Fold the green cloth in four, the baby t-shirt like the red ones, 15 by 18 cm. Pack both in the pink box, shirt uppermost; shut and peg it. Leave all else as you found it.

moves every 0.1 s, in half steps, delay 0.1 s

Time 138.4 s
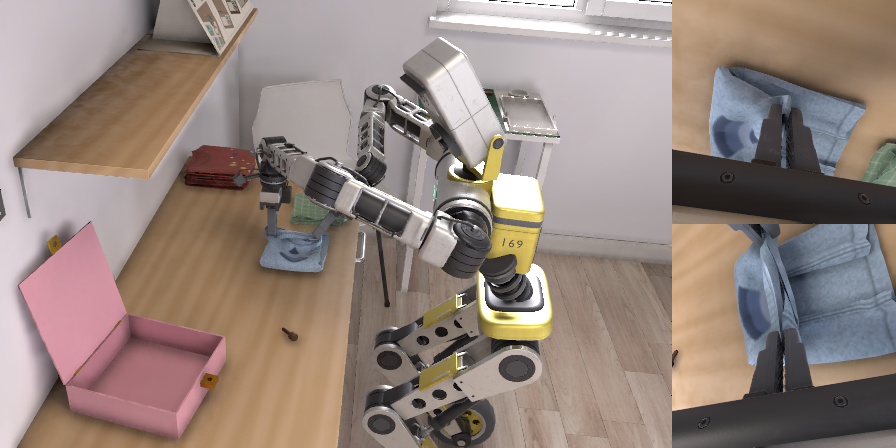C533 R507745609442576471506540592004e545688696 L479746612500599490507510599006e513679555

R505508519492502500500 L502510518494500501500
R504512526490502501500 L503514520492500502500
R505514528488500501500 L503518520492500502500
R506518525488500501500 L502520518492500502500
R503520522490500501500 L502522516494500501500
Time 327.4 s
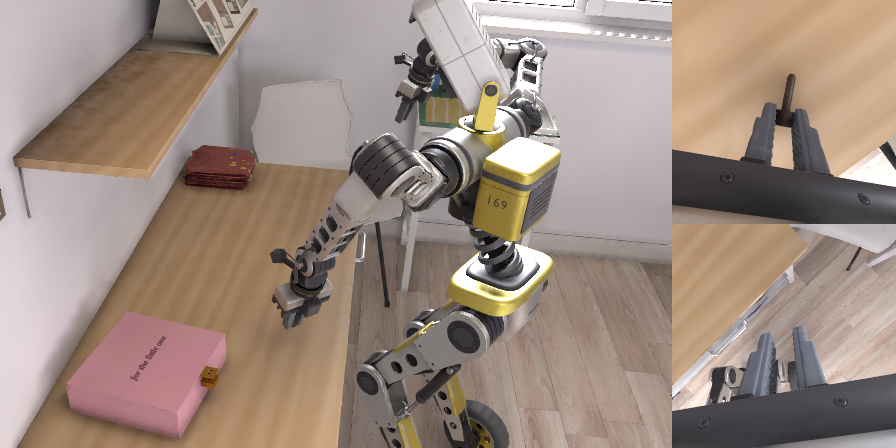C533 R561700696475595517557500582018e643654708 L497748528482596522581502558017e534634490

L477468483476518486500e494492508
L470472481476518486500e487498505
L468474479476518486500e481504505
L467476475476518486500e477506506
L466476473476518487500e473504509
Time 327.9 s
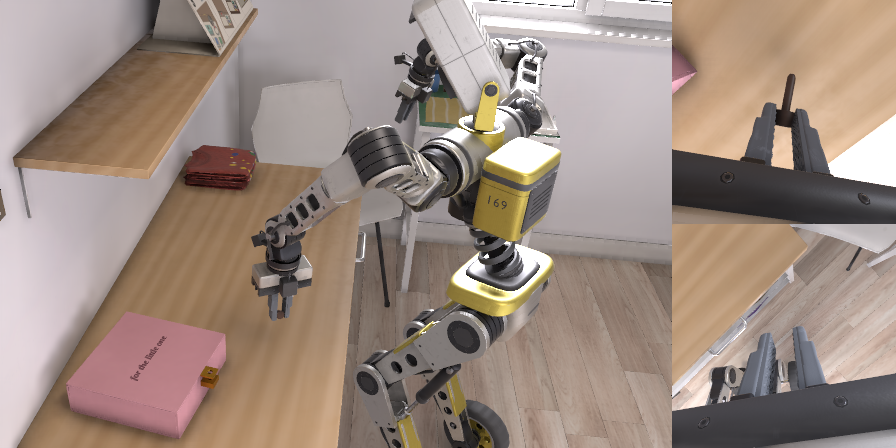C533 R561700696475595517557500582018e643654708 L490740523497600502590502543017e532631493

L468476473475518490500
L470476471473516492500
L468476463474518496500
L466476455472518497500
L464474449472518497500
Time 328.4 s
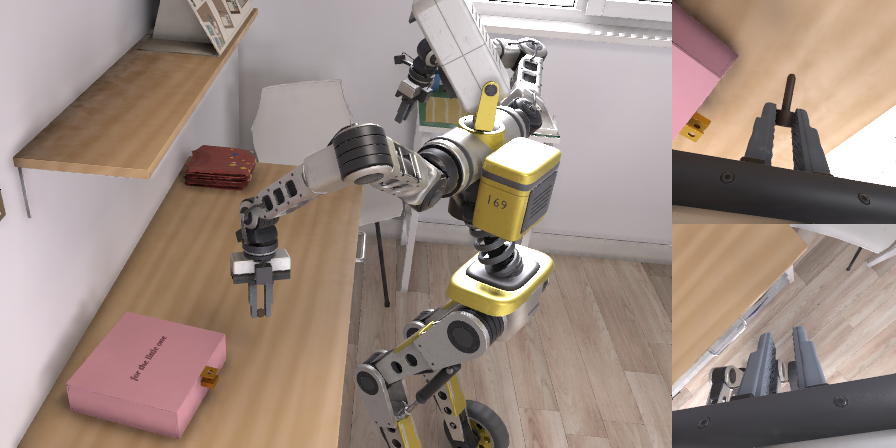C533 R561700696475595517557500582018e643654708 L482733514503598478596503526017e525632496

L465476445473518499500
L465476443473518499500
L464476441472520497500
L465476443472520497500
L469478444472518497500
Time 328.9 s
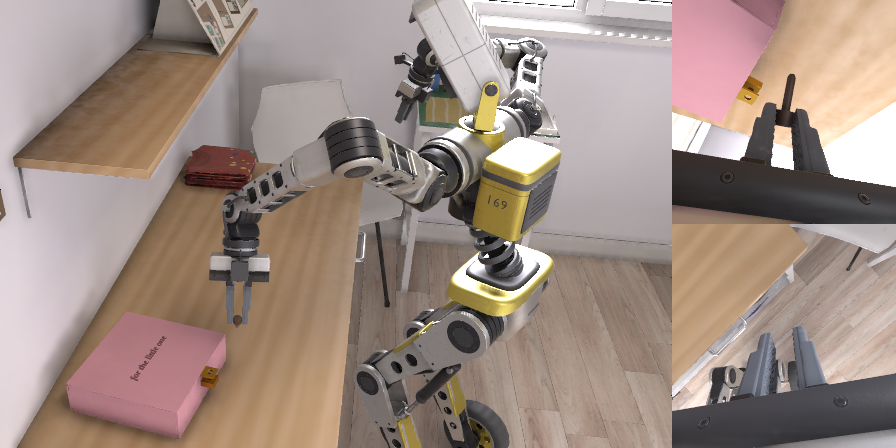C533 R561700696475595517557500582018e643654708 L472726499500589454600504508017e521631499

L470480448473518499500
L473482451473518499500
L478486460473518499500e481496521
L480490468472518497500
L484498477471518499500
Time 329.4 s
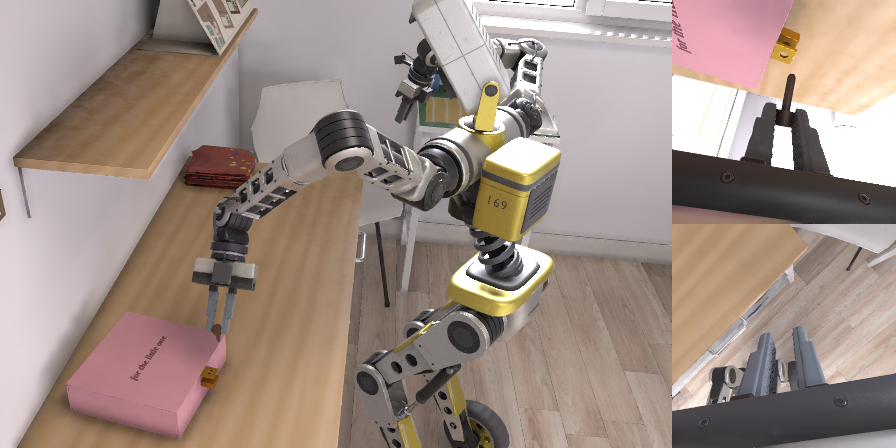C533 R561700696475595517557500582018e643654708 L465722486492574434600502491017e517630503

L487510483471516501500
L493524487472514503500
L494532491476512504500
L497530495482508502500
L497522497488506501500
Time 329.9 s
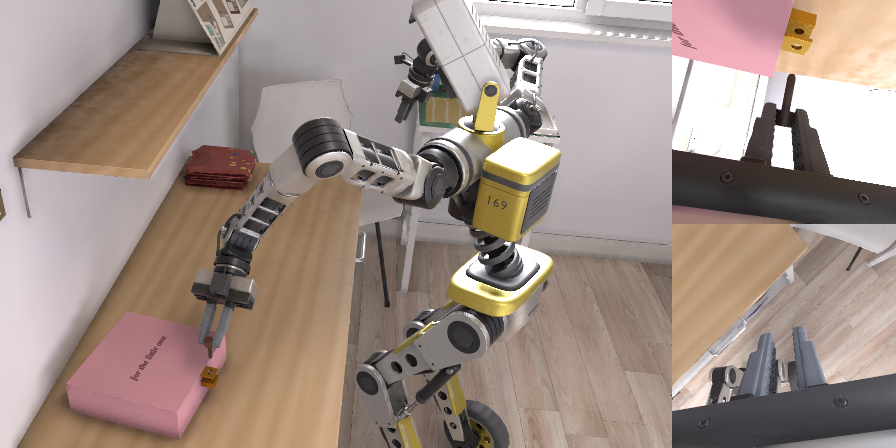C533 R561700696475595517557500582018e643654708 L462727483482556419597499478017e509635507

L500510498492504502500
L500502500
hold
hold
L500502500
hold
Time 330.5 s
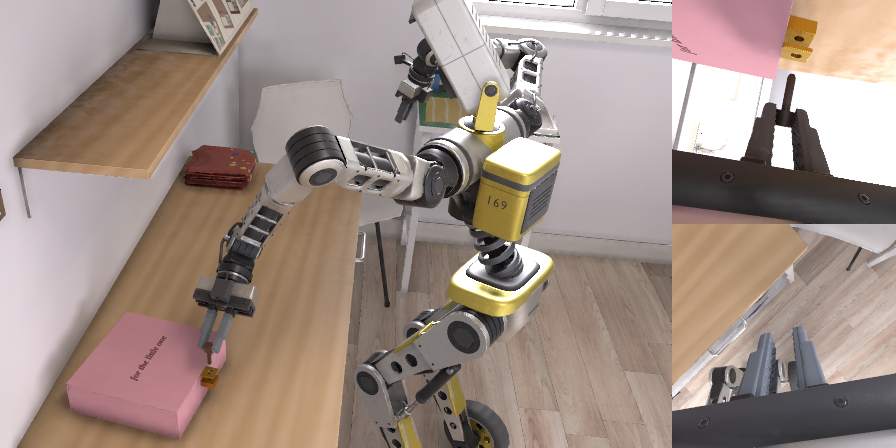C533 R561700696475595517557500582018e643654708 L462728482480552417597499475017e506639507

L500504500
L500506498501498498500
L500508498
L500508500
L500508500
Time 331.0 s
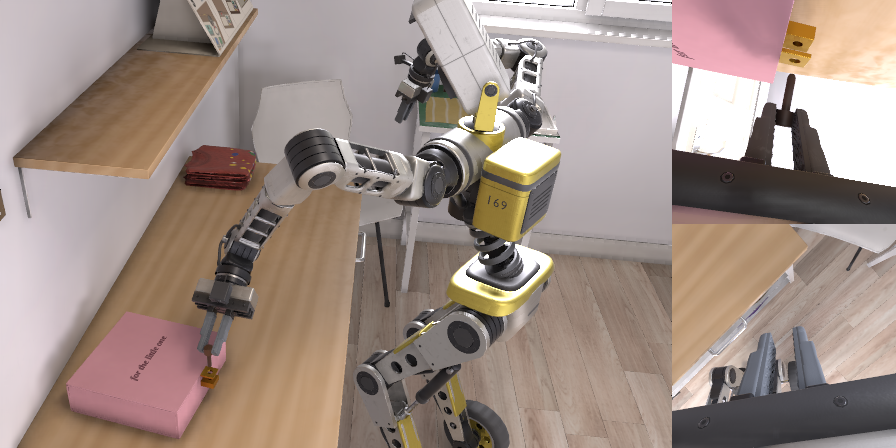C533 R561700696475595517557500582018e643654708 L462730482481553417597498476017e506640506

L500508500
L500508500
L500508500
L500508500
L500508500
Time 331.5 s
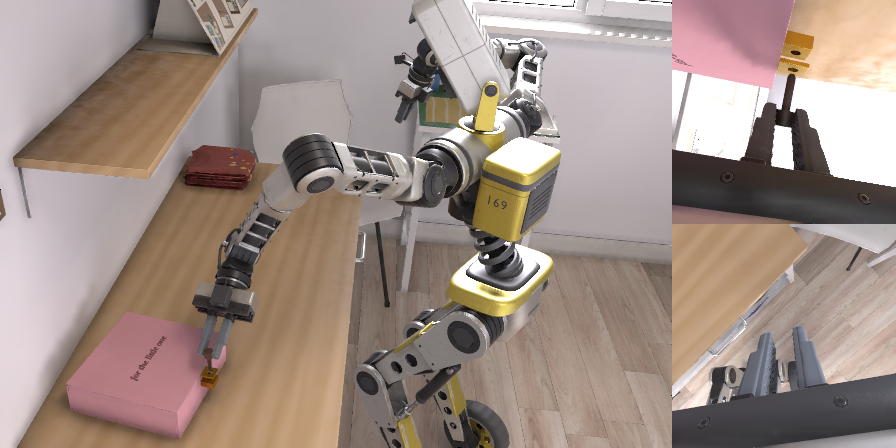C533 R561700696475595517557500582018e643654708 L462732482481553417597498476017e505642506

L500508500
L500508500
L500508500
L500508500
L500508500
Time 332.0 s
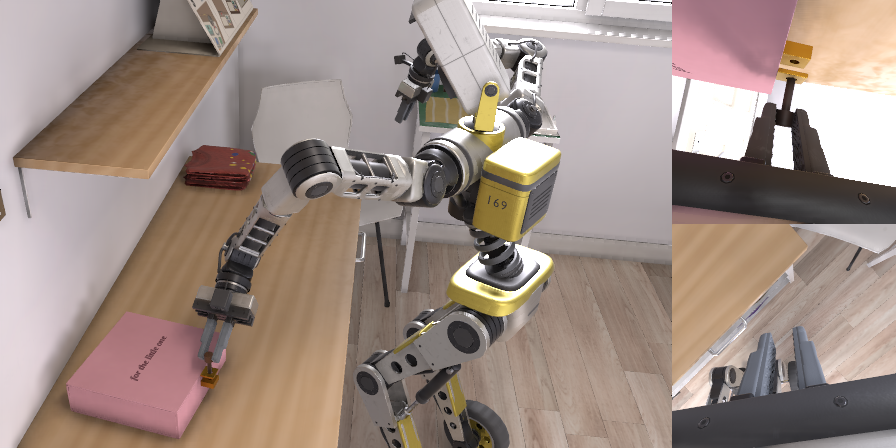C533 R561700696475595517557500582018e643654708 L462734482481553417597498476017e504645505

hold
L500502500
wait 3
L500502500
L498504500
L498504499
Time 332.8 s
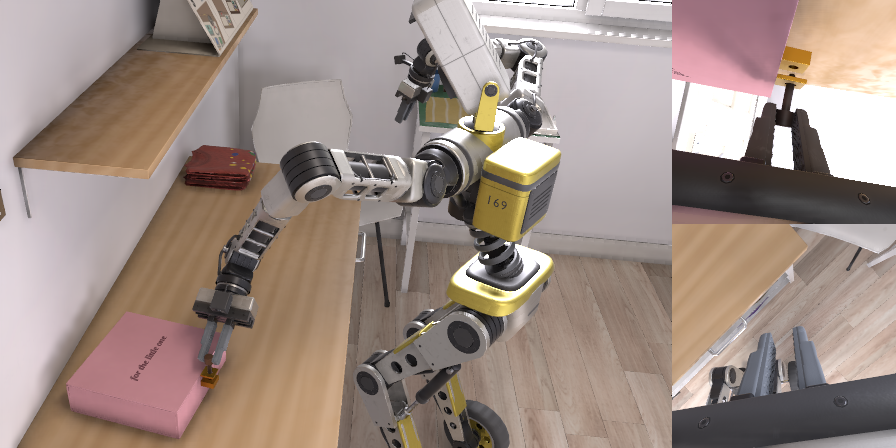C533 R561700696475595517557500582018e643654708 L462736482481553417597498476017e504646505

L500506498500502500500
L500506500
L500506500
L500506500
L500506500
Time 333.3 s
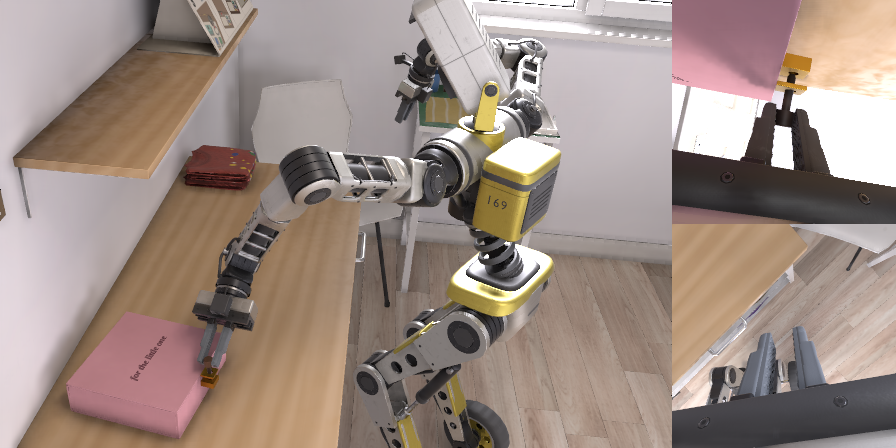C533 R561700696475595517557500582018e643654708 L462737482480553417597498476017e504647504

L500506500
L500506500
L500508500
L500508500
L500506500
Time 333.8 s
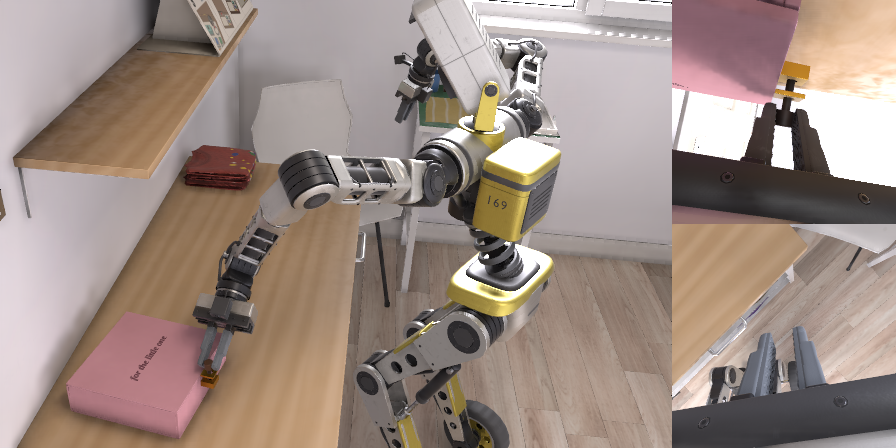C533 R561700696475595517557500582018e643654708 L462739482480553417597498476017e503649504

L500504500
hold
L500502500
hold
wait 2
L500500500500500500515
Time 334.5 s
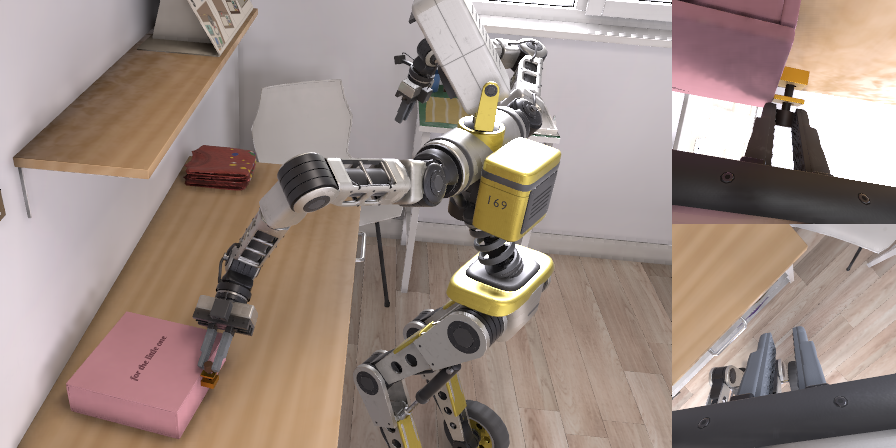C533 R561700696475595517557500582018e643654708 L462740482480553417597498476017e503650503

hold
hold
hold
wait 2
L501488504
L502474508
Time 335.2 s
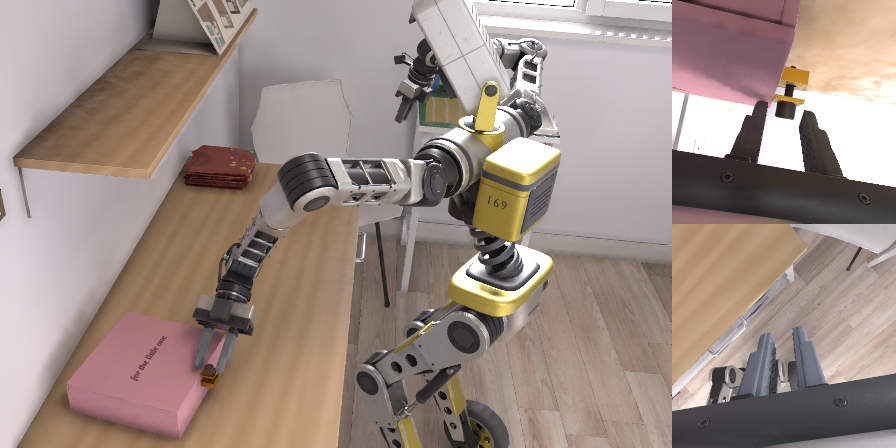C533 R561700696475595517557500582018e643654708 L462740482480553417597498476032e503650503

L503460514
L505452519500498500500
L510450524504496499500
L516452529508494500500
L523456533510494499500
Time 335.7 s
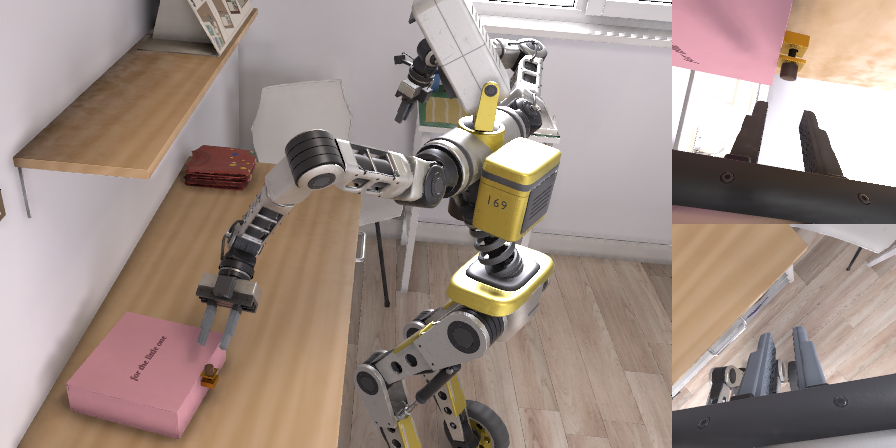C533 R561700696475595517557500582018e643654708 L464728487482554418597498477032e506641506

L528458538510494499500
L535462541512494497500e527456510
L540464544512496497500
L545468546510496499500
L550472549510494499500
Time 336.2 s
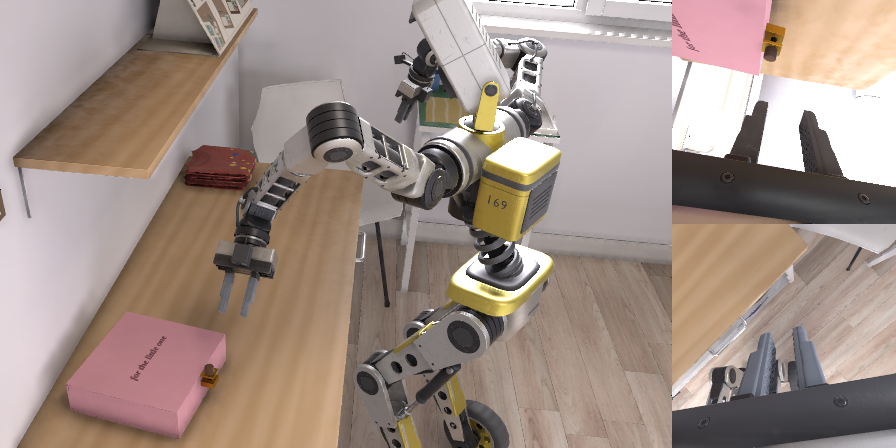C533 R561700696475595517557500582018e643654708 L473717498486563423598500481032e513629508

L552480551512494497500
L550484549510494498500
L541490539508496498500
L527496526
L514500513502498500500
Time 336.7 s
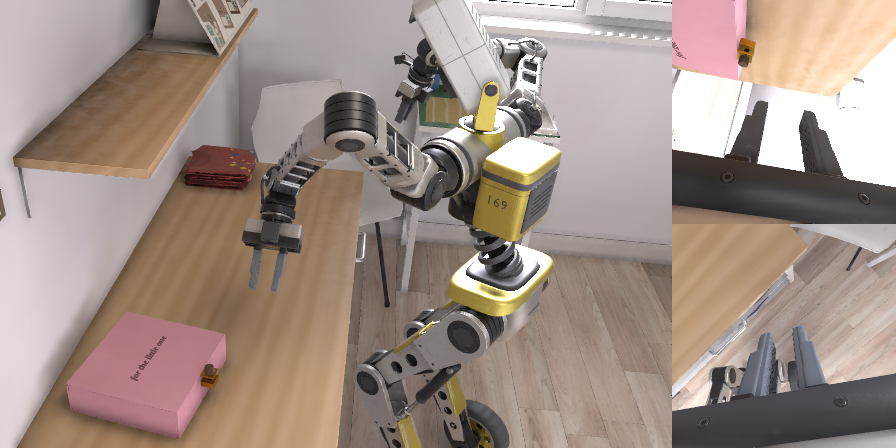C533 R561700696475595517557500582018e643654708 L485713510489569428599500485032e519623508

hold
hold
hold
hold
hold
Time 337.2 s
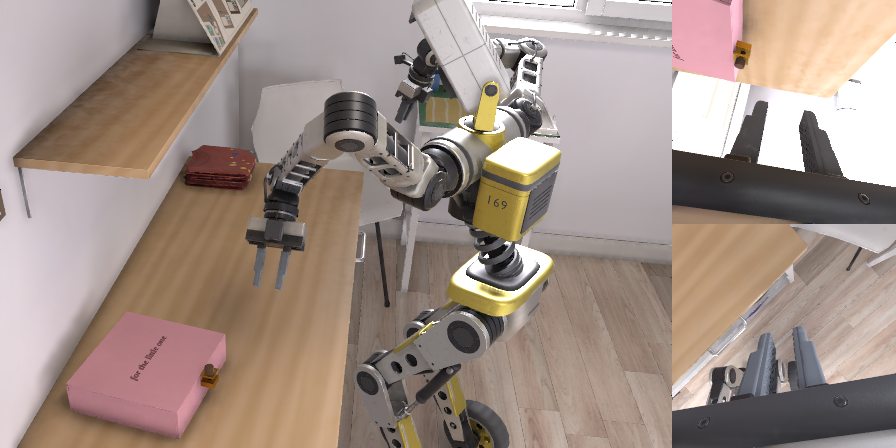C533 R561700696475595517557500582018e643654708 L486713511490569429599500486032e519623508

hold
hold
hold
hold
hold
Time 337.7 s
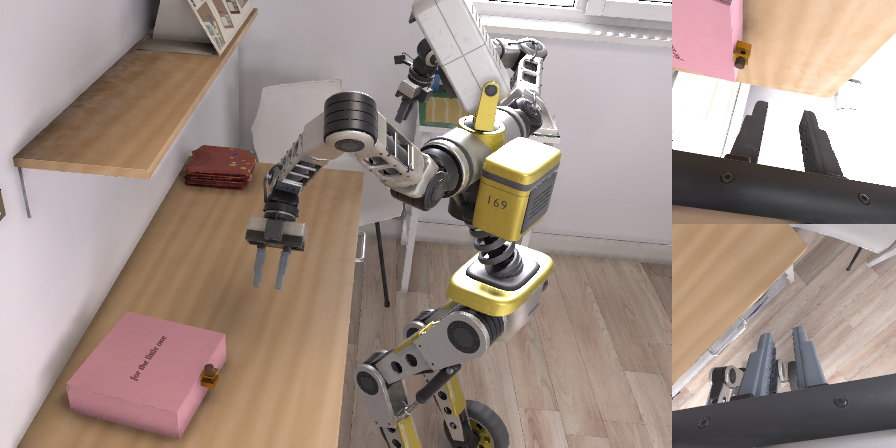C533 R561700696475595517557500582018e643654708 L486713511490569429599500486032e519623508

done
